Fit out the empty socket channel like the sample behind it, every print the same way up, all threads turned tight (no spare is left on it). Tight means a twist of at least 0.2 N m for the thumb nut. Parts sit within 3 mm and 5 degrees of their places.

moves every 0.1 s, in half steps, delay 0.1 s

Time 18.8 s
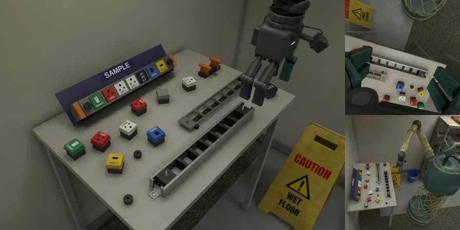C540 R551589385500600501434501425112e658483412

hold
B505500502
B517500506
R496502502 B532500511
B544501515
B551501518
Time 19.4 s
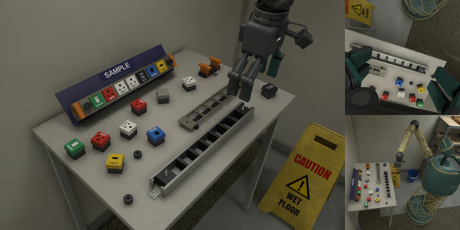C540 R538589390499600501436500423112e644483421

B552501516
B546501514
B535500511
B519500506
hold
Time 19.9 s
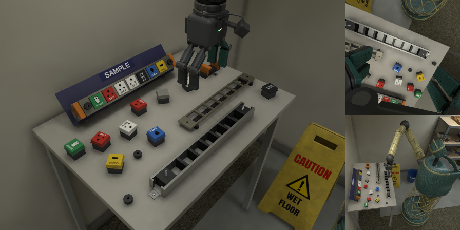C540 R516590399500600501440501420112e621484434

hold
hold
hold
hold
hold
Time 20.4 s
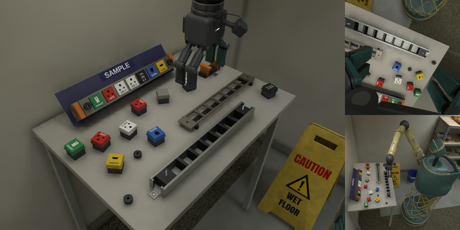C540 R516590399500600501440501420112e621484434

hold
hold
hold
hold
R498498498
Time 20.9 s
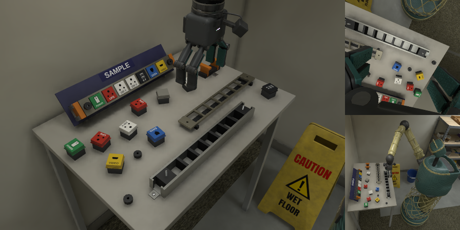C540 R517590398500600501440501420112e621484434

R490498499500500500460
R474500500500500500460
R456502501500502500460
R432506504500502500465e438508494
R410512504500502500500e416514493
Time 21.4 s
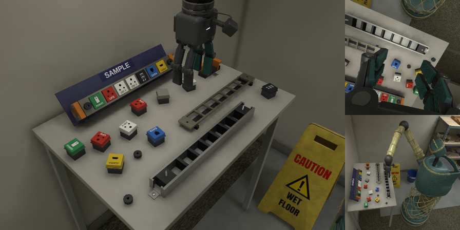C540 R507590399500600501440501420056e612484433

R391532505500504500500e394522489
R381554506500504500500e381534488
R375574506500504502500e373548488
R373586508500504502500e371558486
R375590508500504502500e373568484
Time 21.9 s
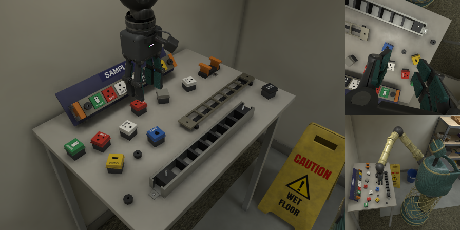C540 R476605401501600500437501422054e580495429

R375590506500504502500e379576480
R373592506500504502500e383584478
R375592508e387592475
R381592508500504502500e396596471
R391590507e406598470
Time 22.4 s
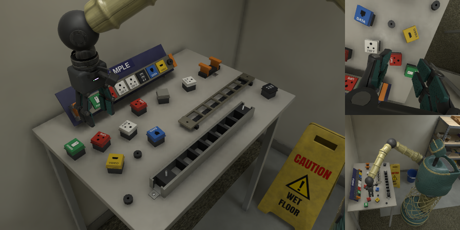C540 R442630402502600499435501424054e548519423

R410584504502502504500e424590473
R432576504502502504500e441578478
R458556503
R478534505
R492516503
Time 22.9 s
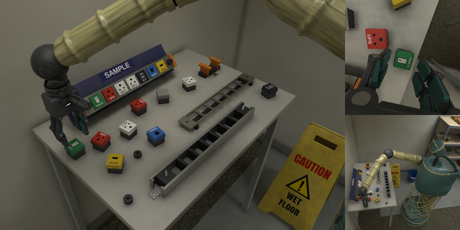C540 R426647403501600500434500425054e534537418

hold
R500500500
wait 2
R500500498
R500502498
R500510498500498500500
R500520498500496500500
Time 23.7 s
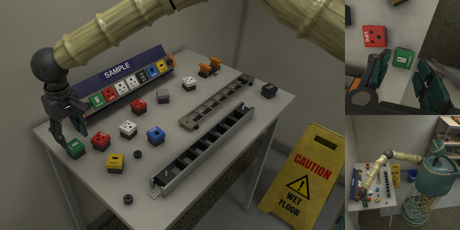C540 R425648403500600500434500425054e533538418

R500528498500496500500
R500532496500496500500
R500526496500496500500
R500518498
hold
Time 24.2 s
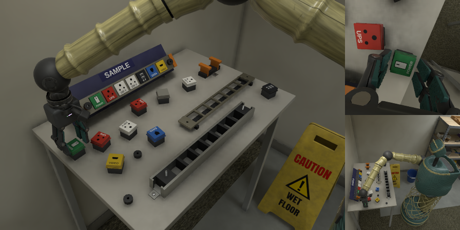C540 R425655403500600500437500423054e532542417

hold
R500500500500500500484
hold
hold
hold
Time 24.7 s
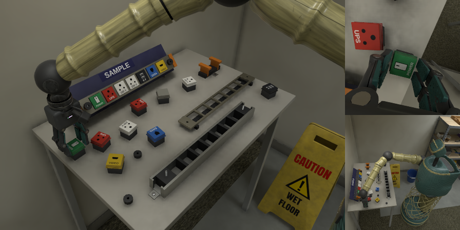C540 R425656403500600500437500423042e532542417

hold
R500498498500500500494
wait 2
R500500500
hold
R500494500
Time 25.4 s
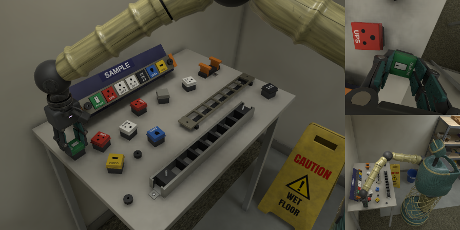C540 R425656403500600500437500423042e532542417

R500484500
R502464500e510482505
R502448498500498500500e514474505
R506436498500496500500e518466505
R512438497500494500500e522462505
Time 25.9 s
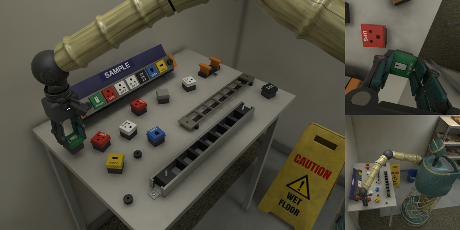C540 R426646402500600500438500422042e534536418

R528450494500484500500e529460514
R549468489500474500500e535460522
R571484485500460500500e546462535
R590494480500450500500e555464544
R604498477500442498500e563466548
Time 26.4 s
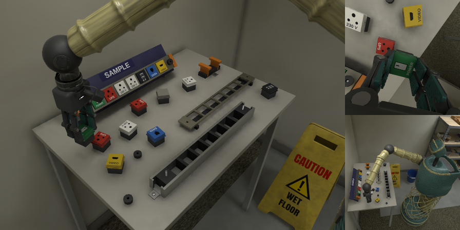C540 R441638399499600501463500407042e546525425

R614498473498436498500e569468551
R618498472498434498500e571472551
R618498474500434500500e571478549
R618500474500432500500e571482547
R618500474498432498500e569486543
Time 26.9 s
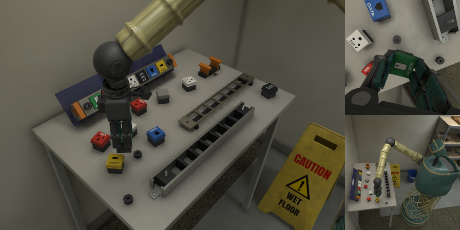C540 R472638392499600501523501403042e565517438

R614500473498436498500e566490540
R608500475500440498500e562494536
R593502480500448498500e550498529
R575506483500456498500e538502525
R551514489500470498500
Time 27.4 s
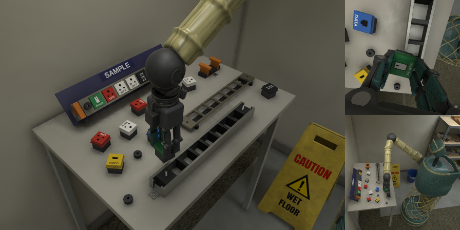C540 R499638386499600500569501428042e580515447

R533522492500482498500
R516522497
R504518498500496500500
R500510498
hold
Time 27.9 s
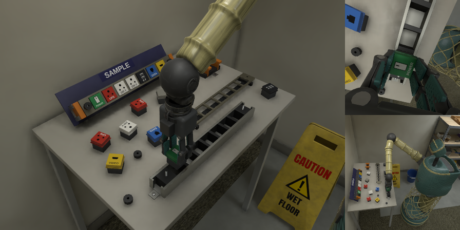C540 R503643385500600500575500434042e580517448

hold
hold
R500504498
R498508496
R498510494
R498508494
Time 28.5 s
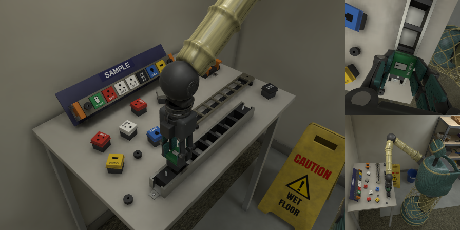C540 R503645384500600500575500434042e579517447

R500506496
R500506498
R500508500
R500510500
R500510500500502500500
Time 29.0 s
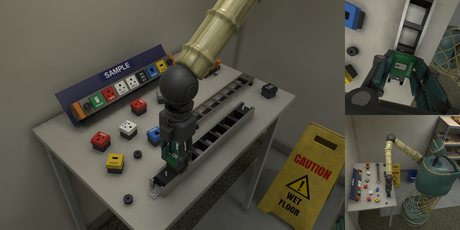C540 R503647384500600500575500434042e578518447

R500510500e498510504
R500508500
R500510500
R498510498
R498510498
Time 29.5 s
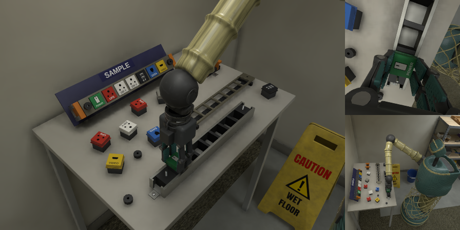C540 R503650384500600500575500433042e576520447

R500510500
R500510500
R500510500
R500510500
R500510500
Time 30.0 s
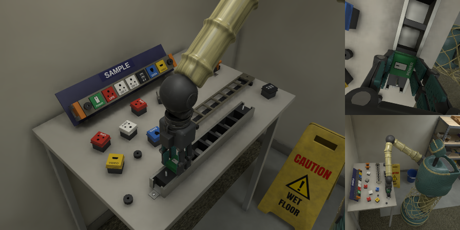C540 R503653384500600500575500433042e575521447

R498508500
hold
hold
R500500500500500500500
hold
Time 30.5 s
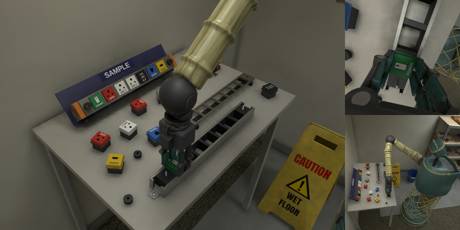C540 R503653384500600500575500434042e574521447

hold
hold
R500500500500500500514
hold
hold
hold
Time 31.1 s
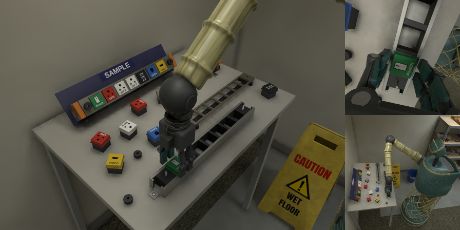C540 R503653384500600500575500434056e574521447

R500498498
R498494498
R498482500498498500510
R498464504498496500500
R495456514500492502500
R486464529500482500500e529500516
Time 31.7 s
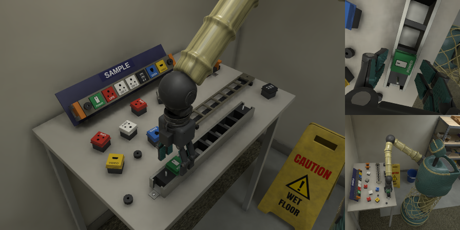C540 R503647385500600500577500436066e578518448

R475480550500470500500e528520528
R463494574500458500500e526534534
R456498591500446500500e524542536
R451500603500438500500e524548538
R447500611500432502500e520550533
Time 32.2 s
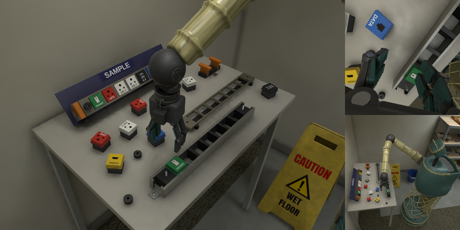C540 R494644403500600499595499468066e585528456

R445502613500430502500e514550529
R444502615502432502500e508548525
R444500615502432502500e503546520
R445500611502432502500e495548516
R447502605502434502500
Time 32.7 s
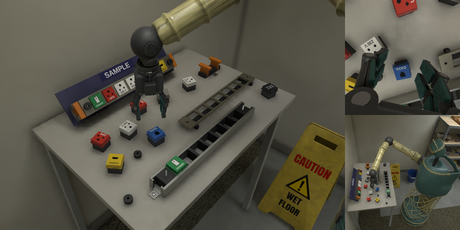C540 R480644434501600499595500531066e587541463

R452504595502442502500
R463510576502454502500
R472514554502464502500
R482516533502478502500
R489512517502488502500e496520504
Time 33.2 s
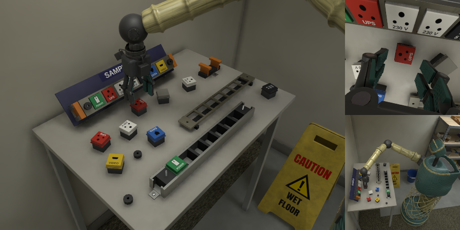C540 R470646455501600499572500569066e583549463

Re500514504
hold
hold
hold
hold
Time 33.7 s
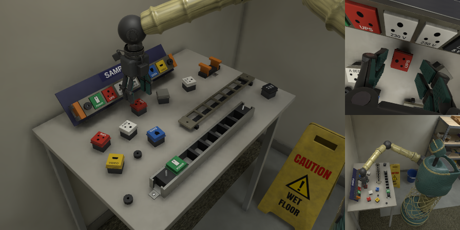C540 R469648456500600500570500571066e583551464

hold
R498498498
hold
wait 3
R502502498
R502512498
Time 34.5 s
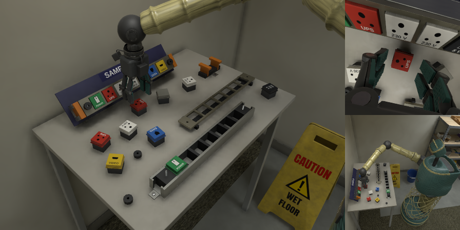C540 R469647456500600500570500571066e583551464

R502520496
R502530496
R502532496500502500500
R502528494
R500518496
